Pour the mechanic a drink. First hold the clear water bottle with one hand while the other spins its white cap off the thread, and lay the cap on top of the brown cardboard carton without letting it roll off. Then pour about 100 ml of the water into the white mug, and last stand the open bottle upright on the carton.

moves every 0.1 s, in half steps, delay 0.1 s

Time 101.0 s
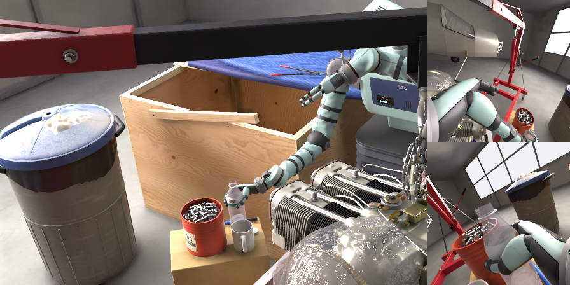C528 R481789657444532423419499559036t513515603i517566605m504561607e575774730 L554675629437562548561500579081t512510603i518411604m503410605e664668604

R502514501497500501500
R502518501
R502516501
R502514501
R502510501
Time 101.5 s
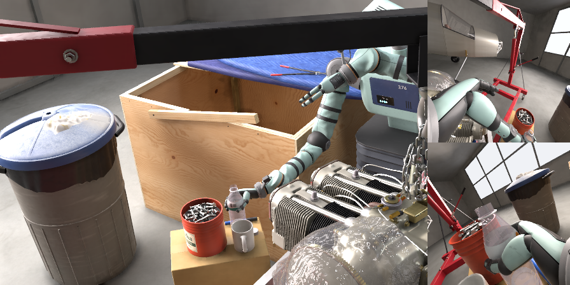C528 R481795656444530423419500559036t513515603i517566605m504561607e575774729 L554675629437562548561500579081t512511603i518411604m503410605e664668604

R502508501
R502502501
R501502503
hold
hold
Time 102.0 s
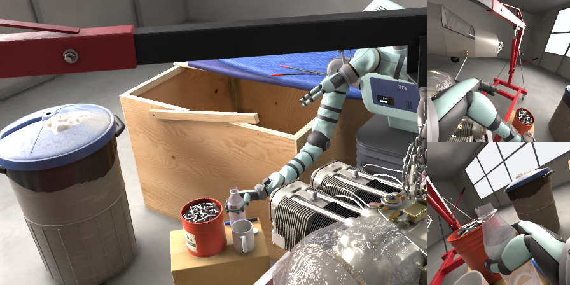C528 R481796656444531423419499559036t513515603i518566605m505561607e575774729 L554675629437561548561500579081t512511603i518411604m503410605e664668604

hold
R502496501
hold
hold
R501498503
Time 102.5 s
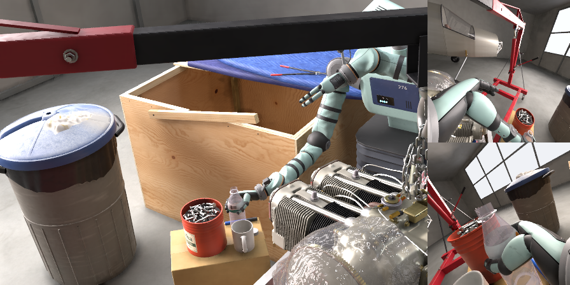C528 R481796656444531423419499559036t513515603i518566605m505561607e575774729 L554675629437562548561500579081t512510603i518411604m503410605e664668604

hold
R502496501
hold
hold
hold
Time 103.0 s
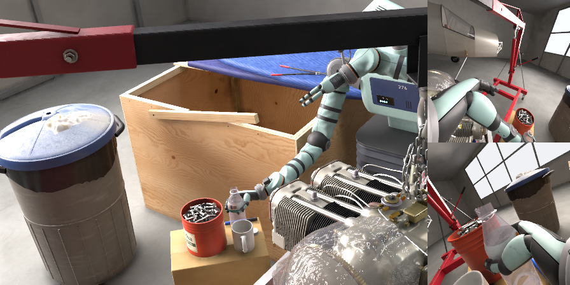C528 R481796656444531423419499559036t513515603i518566605m504561607e575774729 L554675629437562548561500579081t512510603i518411604m503410605e664668604

Rt502523495i500491499m499485495
Rt501509499i500497500m500494499
Rt500499500i500501500m501500500
Rt500499500i500501500m501501500
Rt501500500i500501500m500501499
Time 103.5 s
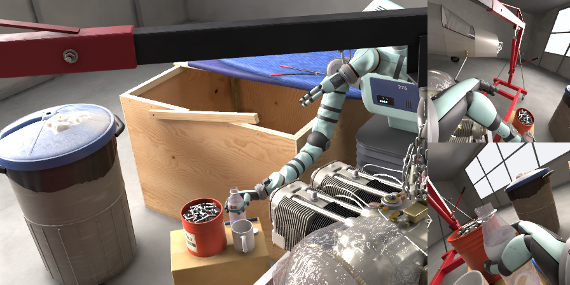C528 R481796656444531423419499559042t513511603i518568605m505563608e575774729 L554675629437562548561500579081t512510603i518411604m503410605e664668604

Rt500501500i500501500m500502499
Rt500498500i500504500m500505499
Rt500491501i500510501m499515498
Rt500484501i500517500m499520498
Rt500478497i499518498m499518498
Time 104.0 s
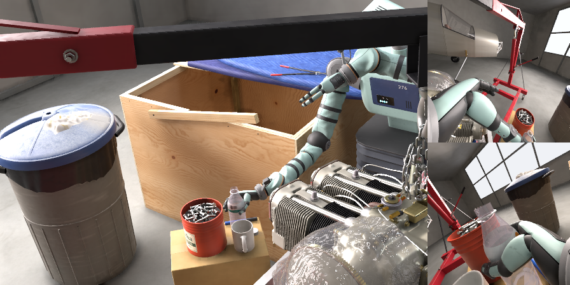C528 R481796656444531423419500559066t513501605i518581606m504577606e575774729 L554675629437562548561500579081t512510603i518411604m503410605e664668604

Ri499516494m499512499
Rt500490496i500509496
Rt500497499i500503497m500502500
Rt500503501i500502498
Rt500505502i500501499
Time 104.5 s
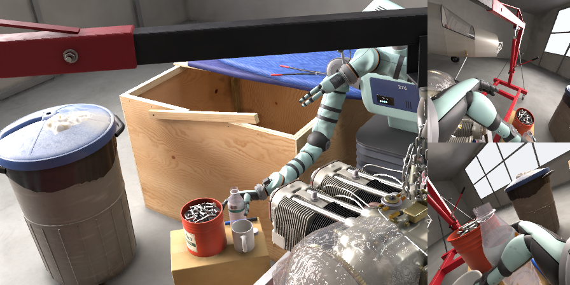C528 R481796656444531423419500559080t513485601i517593602m504589605e575774729 L554675629437562548561500579081t512510603i518411604m503410605e664668604

Ri500500499
Rt500502501
Ri501501499
Ri501501499
hold
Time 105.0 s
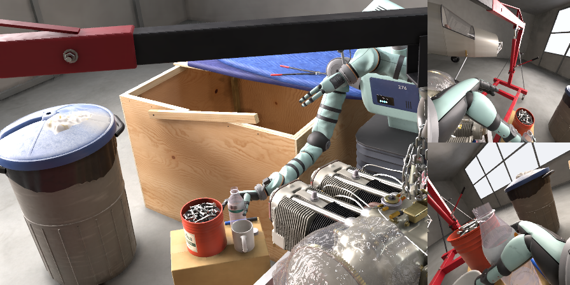C528 R481796656444531423419500559080t513489603i518590604m504589605e575774729 L554675629437562548561500579081t512510603i518411604m503410605e664668604

hold
Ri500502499
Rt500501500
hold
hold
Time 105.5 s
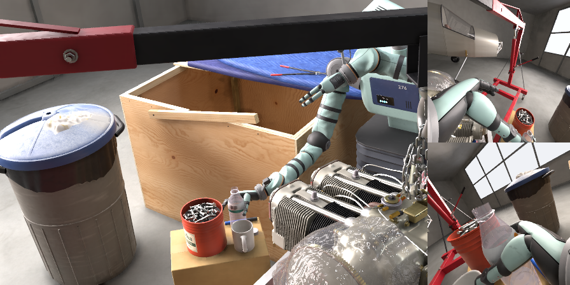C528 R481796656444531423419500559080t513490603i518588604m504589605e575774729 L554675629437562548561500579081t512510603i518411604m503410605e664668604

R503496503
R504496506t500501500
R507492509t500502500
R510486514t500502500i500504498
R513476517i500503499
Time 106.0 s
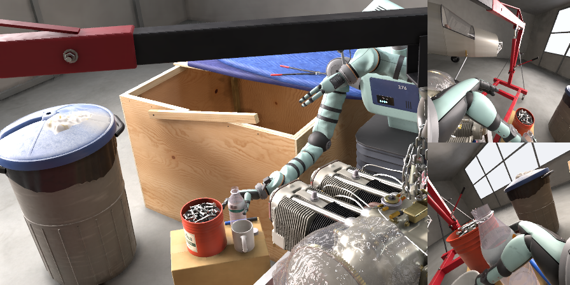C528 R482795658444531423419500559080t513491603i518588605m504589605e576774730 L554675629437562548561500579081t512510603i518411604m503410605e664668604

R515466518t500499501i500502500
R513450516
R512436515i500498500
R510422512i500498501e498502510
R509414512e493498506
